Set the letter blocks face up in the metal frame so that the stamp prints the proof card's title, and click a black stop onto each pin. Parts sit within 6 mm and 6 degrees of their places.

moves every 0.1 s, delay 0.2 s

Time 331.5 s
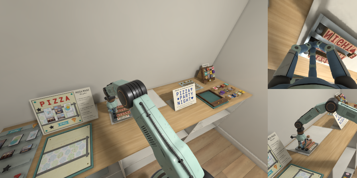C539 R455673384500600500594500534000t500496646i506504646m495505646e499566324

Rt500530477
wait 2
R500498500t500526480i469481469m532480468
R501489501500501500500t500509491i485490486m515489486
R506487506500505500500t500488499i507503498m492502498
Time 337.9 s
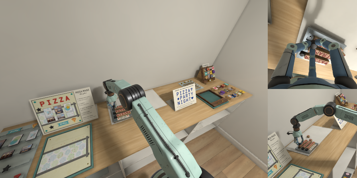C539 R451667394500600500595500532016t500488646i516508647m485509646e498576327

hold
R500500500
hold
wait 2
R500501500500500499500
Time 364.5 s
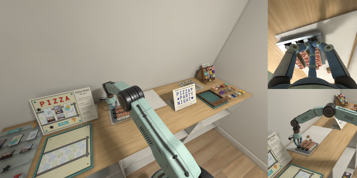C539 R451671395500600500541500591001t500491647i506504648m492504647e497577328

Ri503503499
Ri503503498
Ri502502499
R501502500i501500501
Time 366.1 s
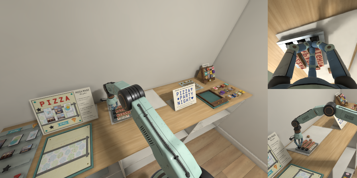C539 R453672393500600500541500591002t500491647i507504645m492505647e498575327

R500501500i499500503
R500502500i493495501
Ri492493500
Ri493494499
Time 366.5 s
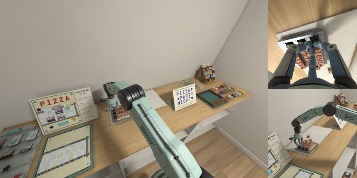C539 R453672393500600500541500591002t500492647i508506646m492505647e498575327

Ri496495499
Ri500498499
Ri503501498
R499503500500501500500i509505500
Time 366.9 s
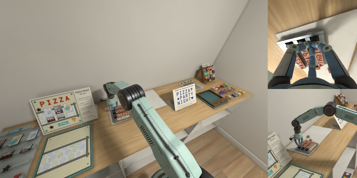C539 R453672393500600500541500591000t500490647i504502647m491504647e498575327

R499502500500504500500i509505500
R498501501500508500500i509506501
R497501501500513500500i508505503
R497502500500519500500i504503504
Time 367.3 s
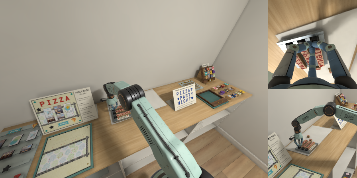C539 R453672393500600500544500590002t500491647i509505645m492505647e498575327

R498502500500524500500i495497502
R498502500499528500500i492494500
R498503499499530500500i492494500
R498503499500528500500i493494500
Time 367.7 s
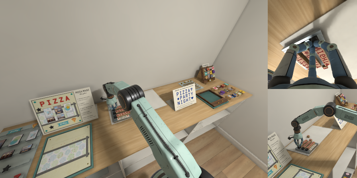C539 R452672393500600500569500572001t500492647i507505646m492505647e497576328

R499503499500526500500i497495500
R499503500499522500500i501497500
R499503501499517500500i505500499
R499503501500510500500i510503500
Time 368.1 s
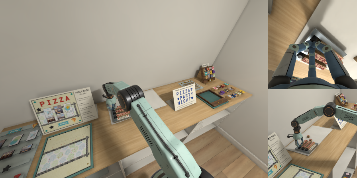C539 R451672393500600500592500540000t500489648i503501647m490504648e497576328

R499503500500505500500i509504500
Ri510505501
Ri510505503
Ri508504505
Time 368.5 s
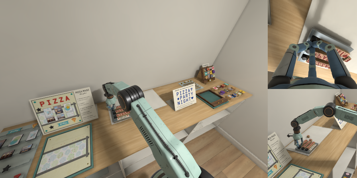C539 R451672393500600500596500527002t500491647i507504645m492505647e497577327

Ri500499503
Ri493495500
Ri492495500
Ri491495499
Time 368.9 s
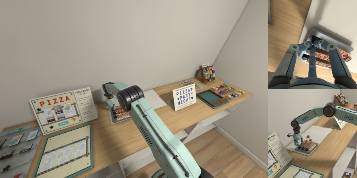C539 R451672393499600500596500527002t500492647i509505646m492505647e497576327

Ri494496500
Ri497498500
Ri501500500
Ri505502499
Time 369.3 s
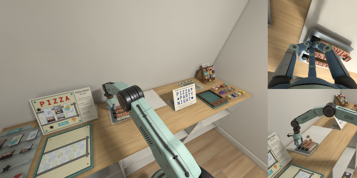C539 R451672393499600500596501527000t500490648i503502647m490504648e497576327

Ri509505500
R500503501i509505500
R501503502i510505501
Ri509504504
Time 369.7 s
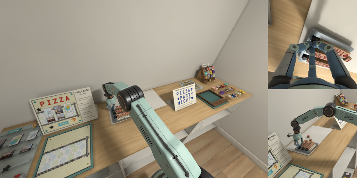C539 R451672393500600500596501527002t500491647i507504645m492505647e497577327

R500503501i504501504m502499499
R500505501t500501500i495497501
R500506500i491495500m503498499
R500508499i491495500
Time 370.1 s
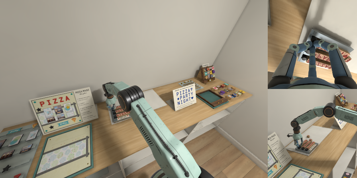C539 R451672394499600500596501527003t500492647i510506645m492504647e497577328

Ri491495499m506499498
R500508500i495498500m508499496
R500508500t500502499i505503501m503500499
Ri509506501
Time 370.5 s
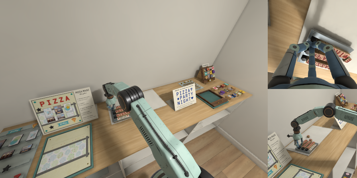C539 R451673394499600500596501527000t500490648i503502646m490504648e497577328

Ri508506500
Ri511507502m503499498
R500506500t500502499i510507505
Ri505504505m502497499
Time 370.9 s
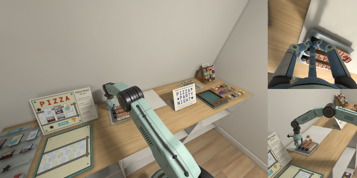C539 R451674394500600500596500527002t500491647i508504644m493505647e497578328

Rt500502498i497500502m501496499
R500503500t500501500i499500501m501498500
R500497500t500500501i501501499m501500499
R500487498t500497500i504502499m499502499
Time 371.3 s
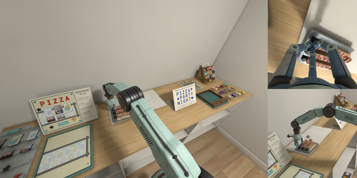C539 R451674394499600500596500527001t500492646i508504645m492505647e497578328

R501476496t500489500i510505500m492505500
R503467492t500478500i521512502m481510501
R505462488t500471500i529517502m473515500
R507460484t500468500i532518502m469517500
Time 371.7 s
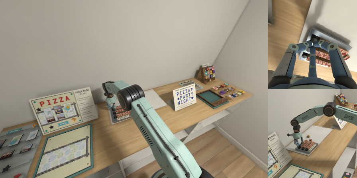C539 R451667392500600500596501527014t500485647i514508645m489508646e498570325

R508463481t500477499i520511500
R508468481i508505499
R507473482
R506482486t500499500
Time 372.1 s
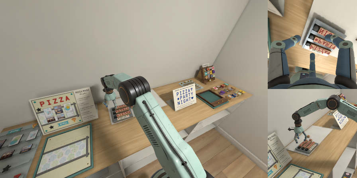C539 R454650385499600500596501527085t500450647i545526647m457525647e503555318

R504490491
R502495496
R500497499
hold
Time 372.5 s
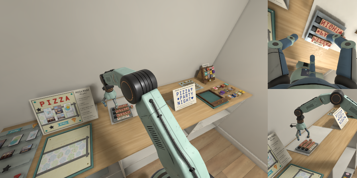C539 R456643380499600500596501527089t500447646i545526646m455526647e505549314

hold
hold
hold
hold
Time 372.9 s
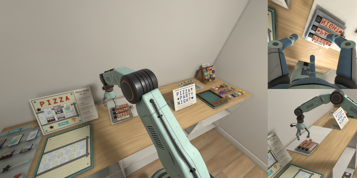C539 R456642380500600500596501527089t500447646i545526646m455526647e505549314

hold
hold
hold
hold
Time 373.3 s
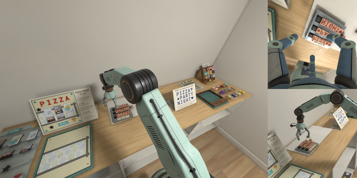C539 R456643380500600500596501527089t500447646i545526646m455526647e505549314

hold
hold
hold
hold
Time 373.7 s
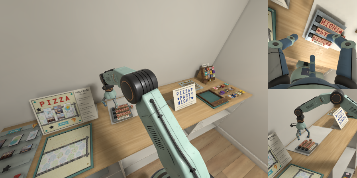C539 R456643380500600500596501527089t500447646i545526646m455526647e505549314

done
